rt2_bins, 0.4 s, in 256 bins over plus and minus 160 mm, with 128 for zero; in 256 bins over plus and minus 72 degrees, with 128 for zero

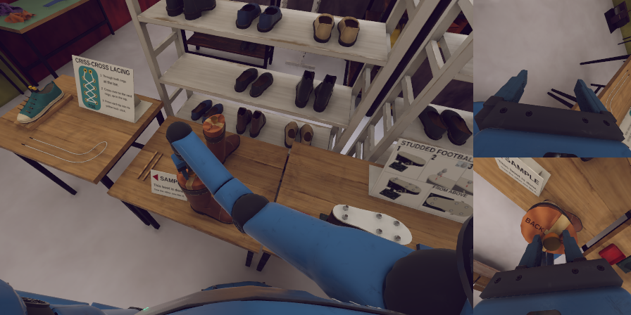R 552 121 338, 0 0 -100, 43 -90 0, 42. L 200 646 358, 15 55 -82, 90 27 35, 94. Base. Head -6 54. Camera 103 -7 1044, 58 -6 -81, -10 -100 0

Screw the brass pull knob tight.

0 127 128 128 128 128 128 164 128 128 128 128 128 128 0 128 128 128 128 128
